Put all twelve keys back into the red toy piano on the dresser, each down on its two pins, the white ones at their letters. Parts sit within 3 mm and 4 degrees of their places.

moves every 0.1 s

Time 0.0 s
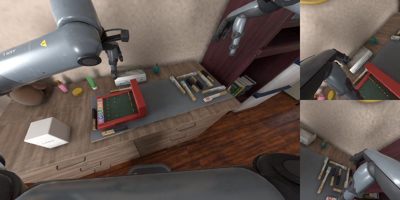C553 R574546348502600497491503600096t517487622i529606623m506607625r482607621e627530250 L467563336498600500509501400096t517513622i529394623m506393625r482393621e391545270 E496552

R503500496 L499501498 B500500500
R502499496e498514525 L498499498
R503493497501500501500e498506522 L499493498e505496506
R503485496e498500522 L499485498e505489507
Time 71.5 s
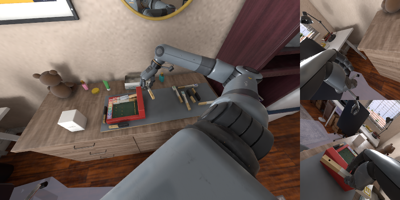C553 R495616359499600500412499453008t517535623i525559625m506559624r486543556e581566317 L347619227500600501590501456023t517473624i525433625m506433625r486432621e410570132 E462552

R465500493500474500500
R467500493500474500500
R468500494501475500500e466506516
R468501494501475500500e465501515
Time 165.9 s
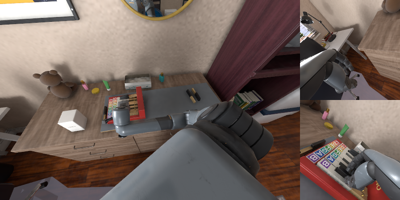C553 R458644330499599514475486596009t517536623i525561624m506560624r486543556e549613299 L348619227499600501590501456023t517473624i525433625m506433625r486432621e410569132 E462552

Rt500499500i500502500m500502500
Rt500498500
Ri500501500m500501500
hold
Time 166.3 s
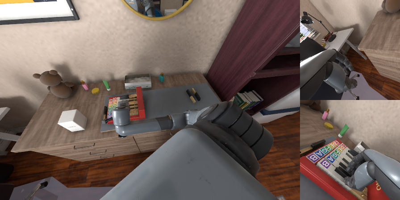C553 R458644330499599514475486596013t517534623i525563624m506562624r486543556e549613299 L348619227499600501590501456023t517473624i525433625m506433625r486432621e410569132 E462552

hold
Ri500499500
Rt500499499i500498499
hold
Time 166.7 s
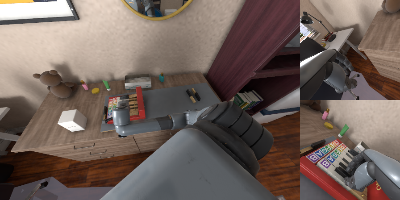C553 R458644330499599514475486596013t517533623i525563624m506562624r486543556e549613299 L348619227499600501590501456023t517473624i525433625m506433625r486432621e410569132 E462552

R498502501i500499500
R498499501
R498494500t500501500
R498488501499501500500t500499501m500501500r500499502
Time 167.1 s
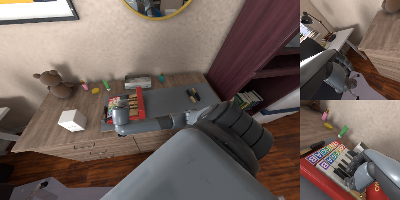C553 R458642330499599514475486596013t517533622i525562624m506562624r486543557e549613299 L348619227499600501590501456023t517473624i525433625m506433625r486432621e410569132 E462552

R497482505497501499500t500498501i500501500m500502500r500499505
R496483514494501497500t500496501i500503500m500503500r500499505e509490512
R494490525490501496500i500503501r500499505
R493496535486501495500i500503501r500499505
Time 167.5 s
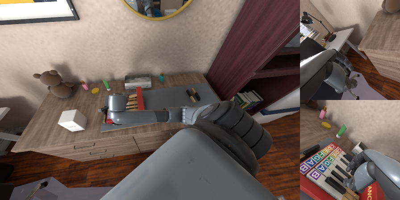C553 R456636338504600502476499597019t517529623i525565625m506565624r487541563e544611304 L348619227499600501590501456023t517473624i525433625m506433625r486432621e410569132 E462552

R491499542484501494500t499498500r500499504
R491501546484502494500
R491502549484502493500r500500502
R492502545484501494500r500500501
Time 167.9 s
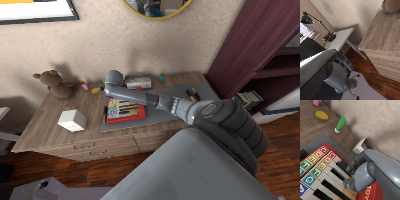C553 R454636355513597481479522595021t517528623i525565625m506565625r487540566e532604312 L348619227499600501590501456023t517473624i525433625m506433625r486432621e410569132 E462552

R493501539485501495500
R494501529488501496500t500500501
R495501519492501497500
R497501510496501498500
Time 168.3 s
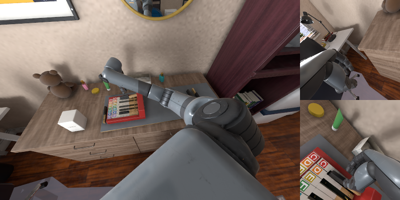C553 R451635368520590462483542589021t516528624i525565625m506565625r487540567e521596318 L348619227499600501590501456023t517473624i525433625m506433625r486432621e410569132 E462552

hold
hold
hold
hold
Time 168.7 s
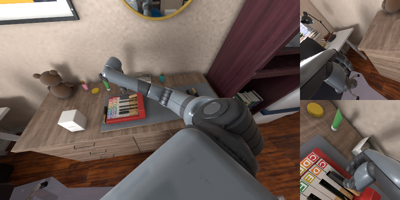C553 R451635368520590462483542589021t516528624i525565625m506565625r487540567e520595318 L348619227499600501590501456023t517473624i525433625m506433625r486432621e410569132 E462552

R498503497502500499500
R498505494505499498500
R499509492505499498500
R501513491505499498500
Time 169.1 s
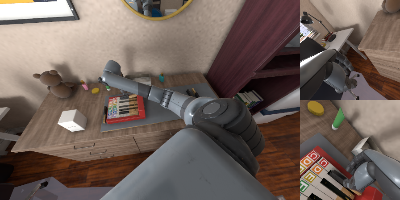C553 R452638366522592468483536592021t516528624i525565625m506565625r487540567e521597317 L348619227499600501590501456023t517473624i525433625m506433625r486432621e410569132 E462552

R501515492
R502515494501500499500t500502500i500499500
R501512497t501506498i500497499m500498499e517502501
R500508498t500502500i500498500m500498500
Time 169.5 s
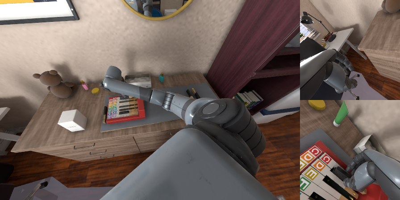C553 R453643364523593470483534592016t517531623i525564624m506564624r487540567e524599316 L348619227499600501590501456023t517473624i525433625m506433625r486432621e410569132 E462552

hold
R499502499
Rt500502500i500497500m500498500
Rt500506500i499494500m500495500
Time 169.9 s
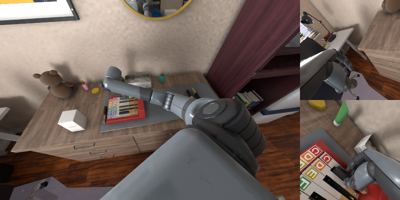C553 R453643364523593470483534592014t517532624i525562625m506562624r487540567e524599316 L348619227499600501590501456023t517473624i525433625m506433625r486432621e410569132 E462552

hold
Rt500505500i499494500m500495500
Rt501505498i500497499m500498499
Rt502514495i499493497m500495497r500500498
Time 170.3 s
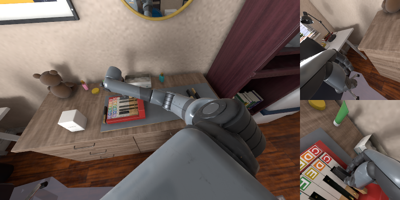C553 R453643364523593470483534592009t517534624i525559625m506559625r487540567e524599316 L348619227499600501590501456023t517473624i525433625m506433625r486432621e410569132 E462552

Rt503523491i499489495m500491495r500500497
Rt503524490i499488495m500490495
Rr500500497
Rt503523491i499487495r500500497
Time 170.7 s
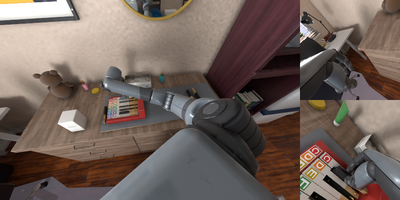C553 R453643364523593470483534592007t516536623i525559625m506559624r487540563e524599316 L348619227499600501590501456023t517473624i525433625m506433625r486432621e410569132 E462552

Rr500500497
Rr500500497
hold
Rr500501497
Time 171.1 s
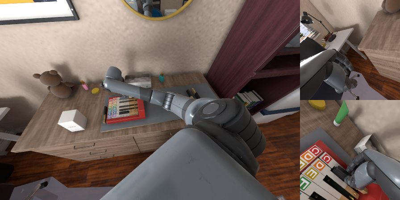C553 R453643364523593470483534592007t516536623i525559625m506559624r487540560e524599316 L348619227499600501590501456023t517473624i525433625m506433625r486432621e410569132 E462552

hold
hold
R499501499r500501499
R499499498502500501500
R499497497505500502500
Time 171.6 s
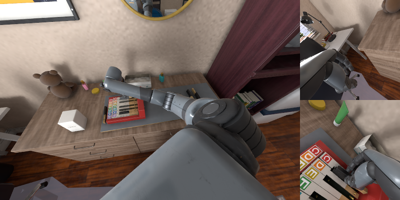C553 R453643364522593471483533593007t516536623i525559625m506559624r487542557e525600315 L348619227499600501590501456023t517473624i525433625m506433625r486432621e410569132 E462552

R499496496508500503500
R499495495510500504500
R499496495511501504500
R498496495511501504500
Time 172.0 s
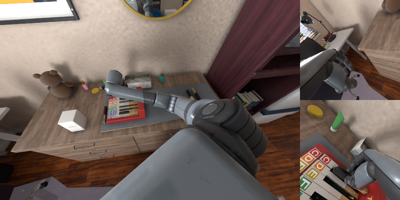C553 R453640363516598485482518597007t516536623i525559625m506559624r487542557e530602314 L348619227499600501590501456023t517473624i525433625m506433625r486432621e410569132 E462552

R498497495511500504500
R499499495511500504500
R499501495510500504500
R499502496508500503500
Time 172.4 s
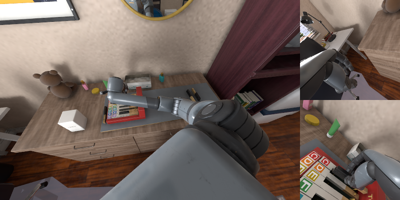C553 R453639361509600501482501598007t516536623i525559625m506559624r487542557e535605311 L348619227499600501590501456023t517473624i525433625m506433625r486432621e410569132 E462552

R498502497505500502500
hold
hold
hold
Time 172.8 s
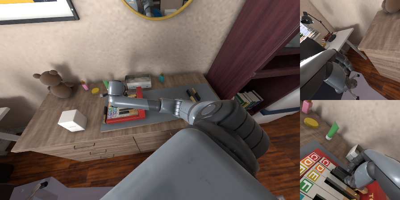C553 R453639361507600506482496598007t516536623i525559625m506559624r487542557e536606311 L348619227499600501590501456023t517473624i525433625m506433625r486432621e410569132 E462552

R499503501500501500500
R499504501
R499505500
hold
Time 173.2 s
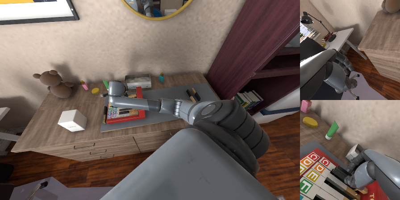C553 R453640361507600506482496598007t516536623i525559625m506559624r487542557e536606310 L348619227499600501590501456023t517473624i525433625m506433625r486432621e410569132 E462552

R499503500
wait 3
R498502499
hold
R498503499501500500500
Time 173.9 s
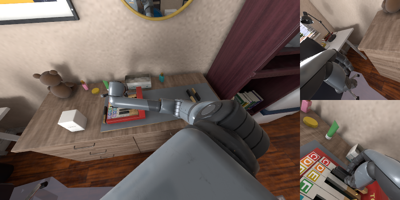C553 R453640361507600506482495598007t516536623i525559625m506559624r487542557e536606310 L348619227499600501590501456023t517473624i525433625m506433625r486432621e410569132 E462552

R498505499
R499506499
R499506499
R499506499
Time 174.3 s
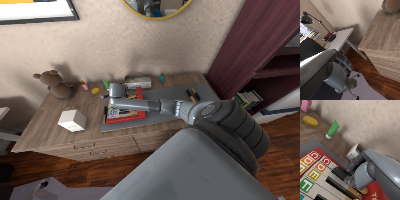C553 R453642361507600507482494598007t516536623i525559625m506559624r487542557e537607310 L348619227499600501590501456023t517473624i525433625m506433625r486432621e410569132 E462552

R498507499
R499507500499500501500
R500506500499500502500
R500505500499501504500
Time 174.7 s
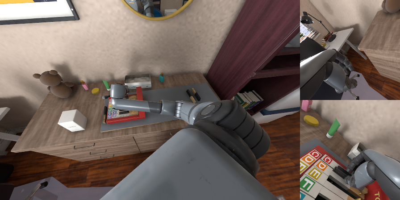C553 R453644361505600506483495598007t516536623i525559625m506559624r487542557e538607309 L348619227499600501590501456023t517473624i525433625m506433625r486432621e410569132 E462552

R500506500499501505500e523499499
R500505500500500503500
hold
hold
Rt503517494i499490497m500492497
